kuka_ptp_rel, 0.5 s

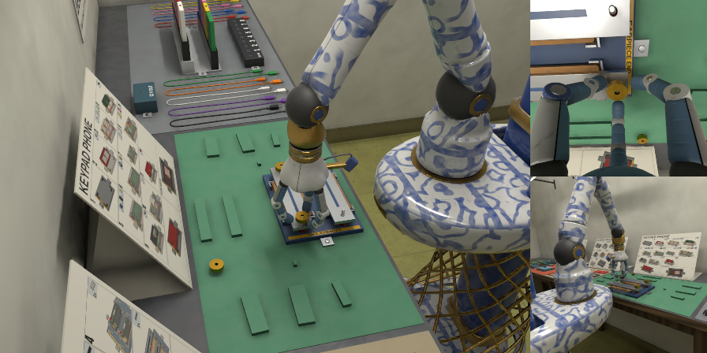R joints -3 19 10 126 -5 36 -40, 412 73 54, -1 0 -100, 55 84 0, 35, tips 0 -26 146, 22 13 146, -23 12 146. Torso joints 504. Base. Camera 662 822 768, -18 -77 -62, -97 23 -1

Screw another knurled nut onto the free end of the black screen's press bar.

PTP_REL {A1 10.27, A2 0.98, A3 11.82, A4 0.00, A5 -6.96, A6 0.82, A7 -55.38}
GRIP(35.5)
